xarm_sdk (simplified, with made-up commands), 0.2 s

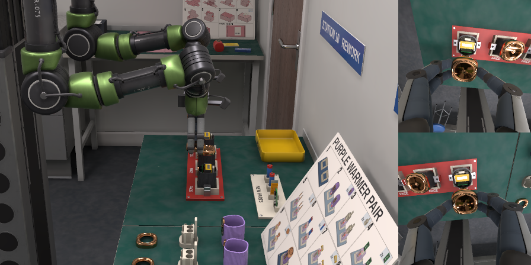R 401 -105 141, 0 -3 -100, 1 -100 3, 41, tips 0 -29 144, 12 29 146, -12 29 146. L 398 116 138, 0 4 -100, 1 -100 -4, 41, tips 0 29 144, 12 -29 146, -12 -29 146. Base. Camera 410 -1378 706, 0 92 -39, 100 1 1
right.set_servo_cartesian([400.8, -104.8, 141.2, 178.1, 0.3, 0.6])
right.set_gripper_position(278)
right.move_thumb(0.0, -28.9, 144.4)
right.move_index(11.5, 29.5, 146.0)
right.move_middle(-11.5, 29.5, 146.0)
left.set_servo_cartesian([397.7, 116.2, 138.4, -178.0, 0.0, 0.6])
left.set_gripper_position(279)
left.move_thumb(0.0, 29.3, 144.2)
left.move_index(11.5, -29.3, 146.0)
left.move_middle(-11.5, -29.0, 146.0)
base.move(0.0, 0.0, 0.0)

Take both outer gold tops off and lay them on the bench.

right.set_servo_cartesian([356.7, -106.0, 123.7, 178.6, 0.3, 0.6])
right.set_gripper_position(178)
right.move_thumb(0.0, 6.1, 128.4)
right.move_index(11.5, -0.5, 135.0)
right.move_middle(-11.5, -0.5, 135.0)
left.set_servo_cartesian([353.6, 115.9, 105.9, -178.5, 0.1, 0.6])
left.set_gripper_position(178)
left.move_thumb(0.0, -6.4, 128.3)
left.move_index(11.5, -0.2, 136.1)
left.move_middle(-11.5, 0.1, 136.0)
base.move(-0.1, -0.1, 0.0)
